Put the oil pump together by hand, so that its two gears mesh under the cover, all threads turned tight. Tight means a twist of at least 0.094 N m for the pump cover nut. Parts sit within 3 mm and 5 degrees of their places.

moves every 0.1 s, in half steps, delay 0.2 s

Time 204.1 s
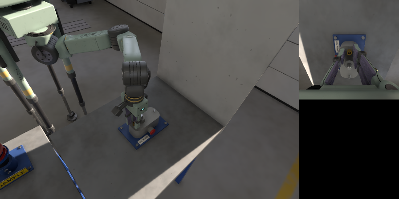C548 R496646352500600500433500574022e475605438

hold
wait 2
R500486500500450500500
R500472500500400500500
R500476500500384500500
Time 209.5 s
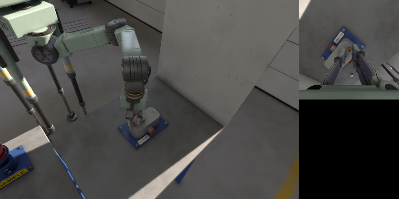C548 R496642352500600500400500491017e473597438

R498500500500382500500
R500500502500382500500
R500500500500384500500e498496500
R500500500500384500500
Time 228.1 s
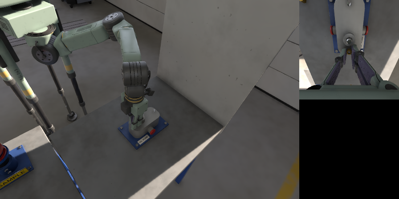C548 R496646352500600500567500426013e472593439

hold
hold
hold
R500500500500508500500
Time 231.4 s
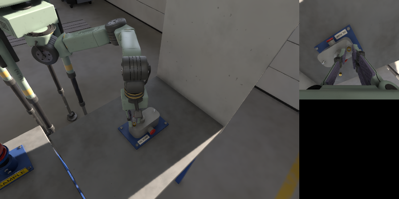C548 R496641352500600500409500459017e473597438

R500500500500384500500
R500500500500382500500
R500500500500384500500e496492501
R500500500500382500500e500500500
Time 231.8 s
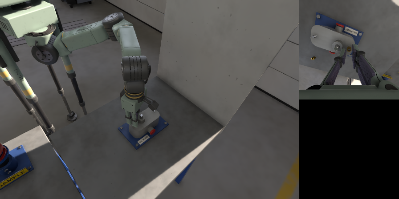C548 R496642352500600500476500403017e471592438

R500500500500384500500
R500502500500390500500e502506502
R500518500500430500500
R500536500500476500483
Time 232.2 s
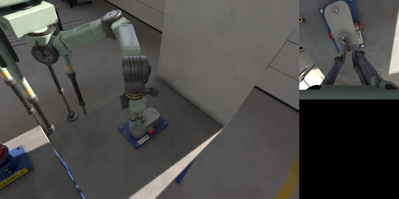C548 R496641352500600500558500419017e471592438

R500526500
R500508500
hold
hold
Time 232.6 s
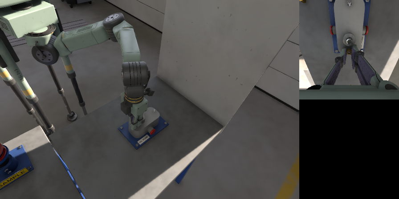C548 R496646352500600500567500426013e472594439

hold
R500500500500508500500
R500500502500550500500
R500500500500594500500
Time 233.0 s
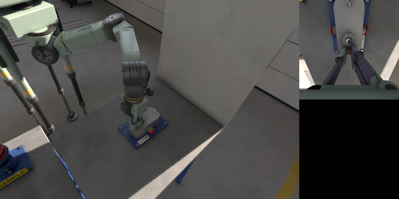C548 R496647352500600500565500424011e472594439

R500500500500614500500
R500500500500616500500
R500500500500620500500
R500500500500618500500
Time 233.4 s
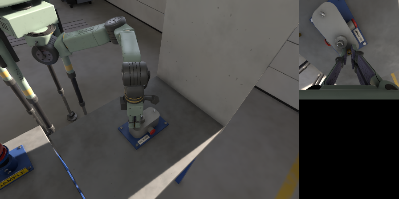C548 R496647352500600500492500400011e474598439

R500500500500620500500e508528499
R500500500500616502500
R500500500500618502500
R498500500500618500500
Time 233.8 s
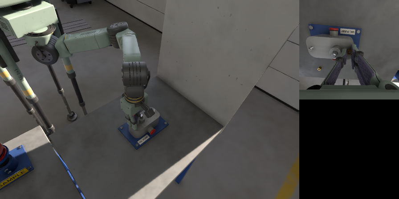C548 R496647352500600500417500444011e475604438

R498500500500618500500e498490500
R498500500500618500500
R498500500500618500500
R498500500500610502500
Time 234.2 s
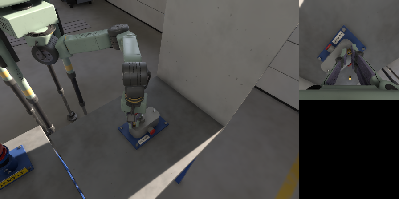C548 R496647352500600500405500530011e475604438

R498500500500572502500
hold
R498500502500506500500
hold
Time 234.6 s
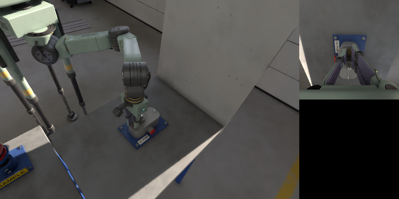C548 R496647352500600500432500574011e476606438

R500500502502502500510
R500500502502502500506
hold
hold
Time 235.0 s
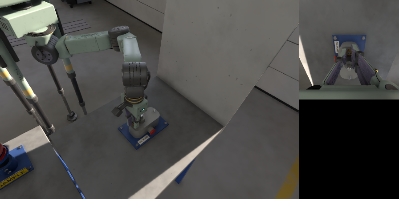C548 R496647352500600500433500575018e476606438

R498496498
R498478498e493474497
R500458500500496500500e486452500
R501436506500476500500e484446499
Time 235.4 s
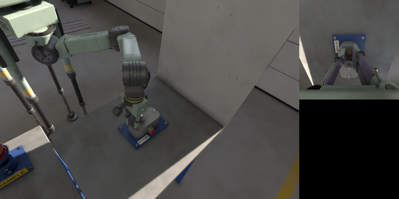C548 R496645352500600500434500575017e475604438

R502426512500452500507
R502440534500426500500
R504468560500408500500
R506492574500400500500
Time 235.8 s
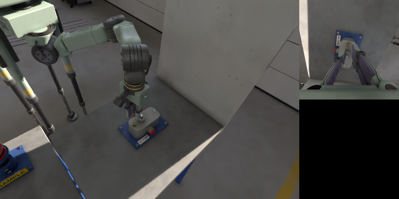C548 R496631356500600500412500548022e472593439

R504512576500400500500
R503526579500398500500
R504532574500398500500e484502574
R503536570500398502500e487514569
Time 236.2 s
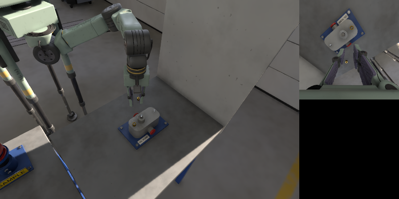C548 R497632373501600500404501473024e468589456

R503540570500396502500e482508566
R503544568500398500500e486522565
R503546566500398500500e486526561
R504550564500396500500e478510554
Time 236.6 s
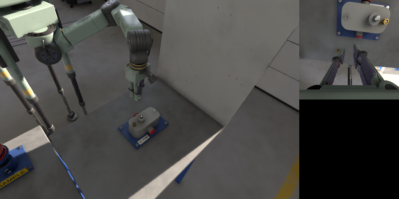C548 R498641388500600500450500414024e465592471

R503550558500402500500e484524549
R501546544500416500500e490530540
R503540528500436502500e494518523
R502522514502464502500
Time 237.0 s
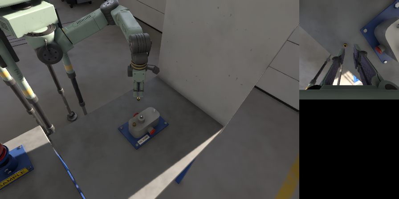C548 R499652400500600499519499402024e461597483

R499506504
hold
R500500500
R502502500
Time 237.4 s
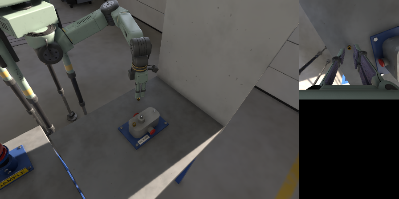C548 R499655402500600500534500406024e461597484

R502514500
R500528498
R500532498
R500526500
R500522500
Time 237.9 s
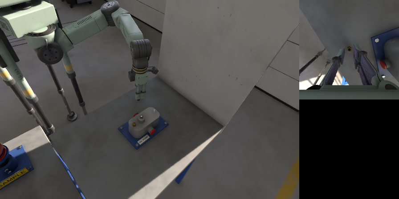C548 R499659402500600500534501406024e461599484

R500516500
hold
hold
R500500500500500500476
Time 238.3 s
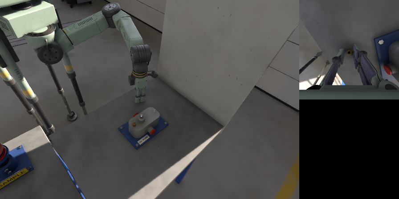C548 R499663402500600500534501406024e462601484

hold
hold
hold
hold
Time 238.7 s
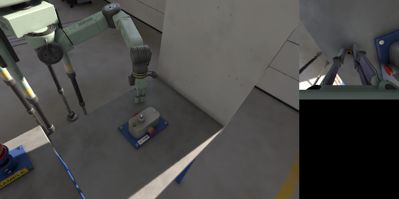C548 R499663402500600500534501406015e462601484

hold
hold
hold
hold
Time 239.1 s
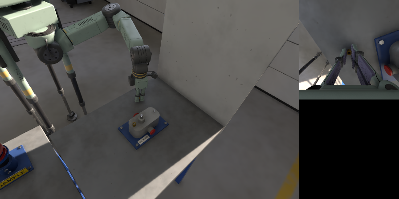C548 R499663402500600500534501406012e462601484

hold
R503478495500486500500
R508456485500468500500
R520442462500442498500
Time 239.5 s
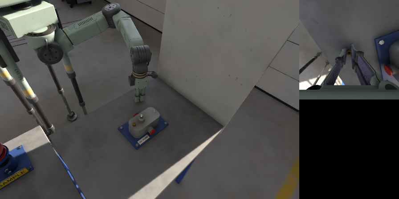C548 R499663402500600500535501406012e462600484

R535438440500420498500e526482437
R543440426500408500500e534488420
R546448420500406500500e526476409
R547454417500406498500e518470402
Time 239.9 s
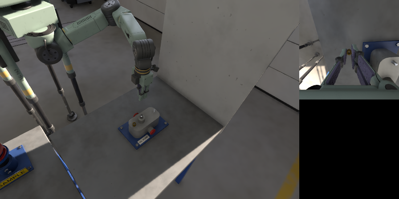C548 R504650392500600500575500434012e466594471

R544464422500412498500
R536486437500430498500
R524506460500452498500
R513508480500474498500
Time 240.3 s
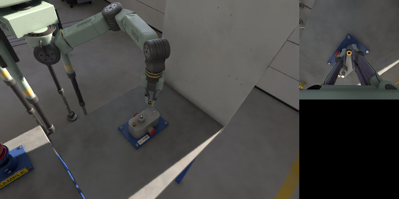C548 R514641375499600500600501496012e469590450

hold
R500502500
hold
R500500500500500500500
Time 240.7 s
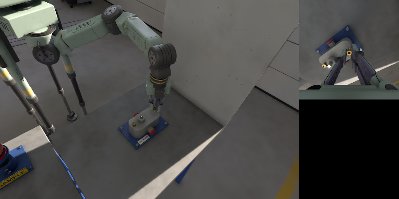C548 R517642371500600500599500512012e470590448

R500500500
R500502500
R500506500
R500508502
R500506502
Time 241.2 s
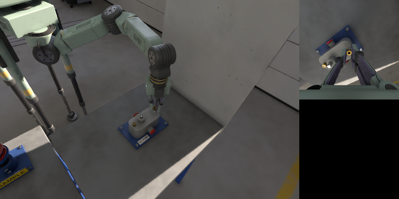C548 R517643371500600500599500512012e470590448

R500506500
R500508500
R500508500
R500508500
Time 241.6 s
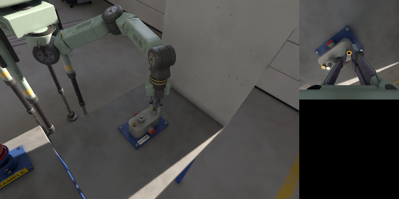C548 R517644371500600500599500512012e470591448

R500508500
hold
hold
R500502500500548500500
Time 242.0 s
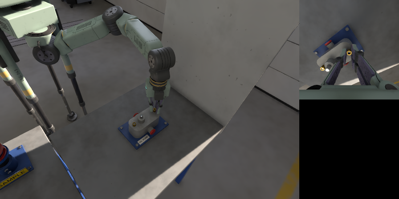C548 R517645371500600500599500512012e470591448

R500502500500596500500
R500502500500612502500
R502502500500612502500
R502502500500616500500
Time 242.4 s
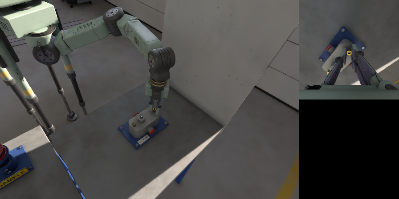C548 R517645371500600500595500467012e472594449

R500502500500614500500
R500502500500614500500
R500502500500614500500
R500502500500614502500
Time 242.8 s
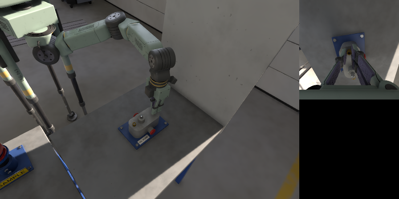C548 R517645371500600500536500407012e473598449

R500502498500614502500
R500502498500614500500
R500502498500614500500
R500502500500614500500
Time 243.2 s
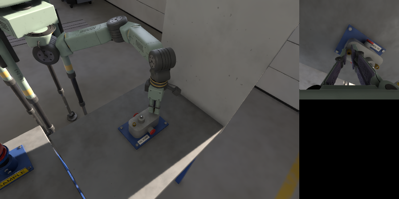C548 R517646371500600500452500413012e474601448

R500502500500612500500
R500502500500612500500
R500502498500614500500
R500502498500614500500e500496500
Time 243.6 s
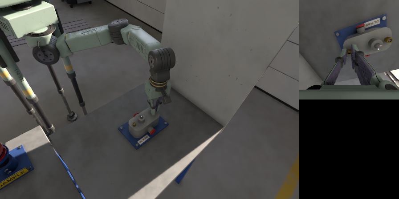C548 R517646370500600500402500480012e475604448

R500502500500616500500
R500502500500616500500
R500502500500614502500
R500502500500612500500
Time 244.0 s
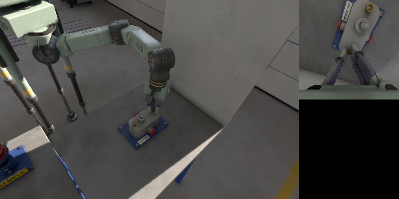C548 R516646371500600500422500562012e475605448

R500502500500614500500e496488503
R500502500500614500500
R500502500500614500500
R500502500500614500500
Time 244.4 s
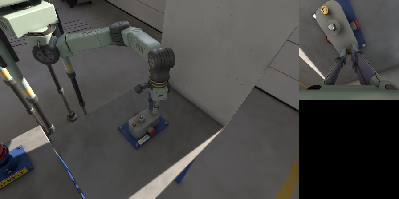C548 R516646371500600500497500600012e475604449

R500502500500608500500
R500502500500570500500
R500502500500528500510
R500502500500508500508
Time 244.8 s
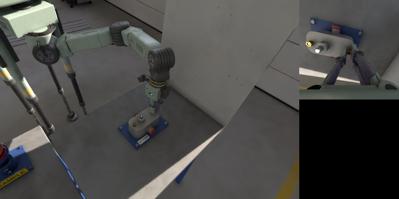C548 R516646371500600500570500572012e475606449

hold
hold
hold
hold
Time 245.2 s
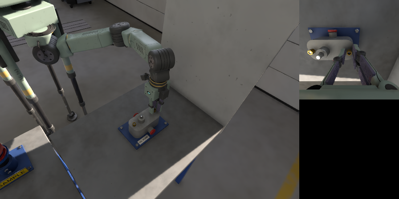C548 R516646371500600500574500567020e475607449

R500498498500452500500
R500498498500402500500
R500498498500388500500
R502500500500388500500
R502500500500386500500
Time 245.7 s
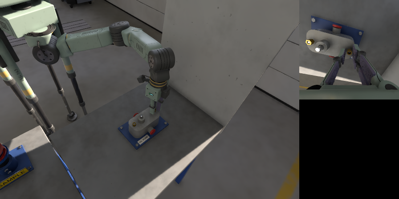C548 R516646370500600500536500593020e475605448

R500500500500384500500
R500500500500384500500
R500500502500384500500e494478501
R500500502500386500500
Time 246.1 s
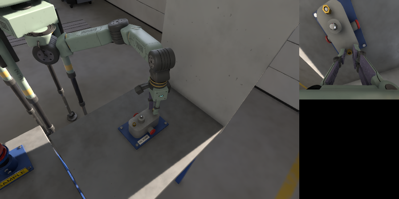C548 R517646370500600500452500587020e474602448

R500500500500384500500
R500500500500386500500
R500500500500386498500
R500500500500384498500
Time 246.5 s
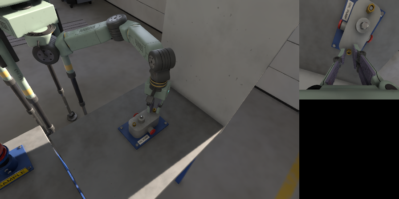C548 R517646371500600500402500520020e473597448

R500498500498386500500
R500500500500386500500
R500500500500388500500e496492499
R500500500500386500500e500502500
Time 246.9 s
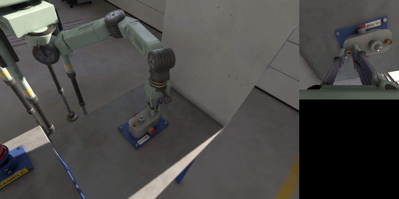C548 R517646371500600500422500437020e471593448

R500500502500384500500
R500500500500386500500e500500502
R498498500500384500500e502506502
R500500500500386500500
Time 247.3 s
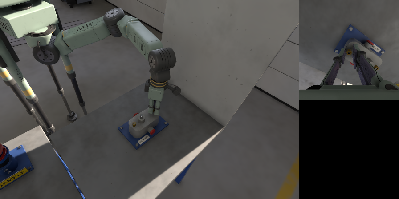C548 R517646371500600500498500400020e471593448

R500500500500384500500e500502500
R500500500500386500500
R500502500500394500480e498494500
R500498500500432500500
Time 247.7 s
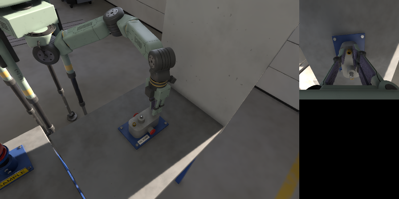C548 R516646371500600500575500434020e471593448

R500500500500478500500
hold
hold
R500500500500500500500
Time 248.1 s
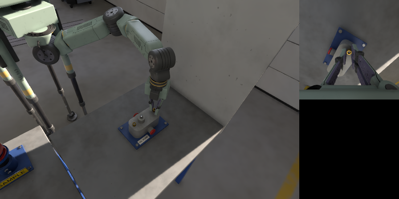C548 R517646371500600500595500469012e471592448

R500500500500508500500
R500500500500548500500
R500500500500592500500
R500500500500610500500
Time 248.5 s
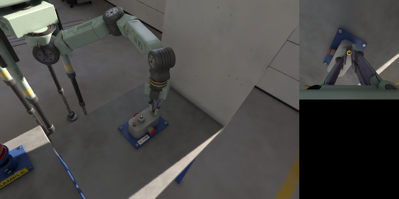C548 R516646371500600500593500462011e471593448

R500500500500612500500
R500500500500614500500
R500500500500614500500
R500500500500616500500
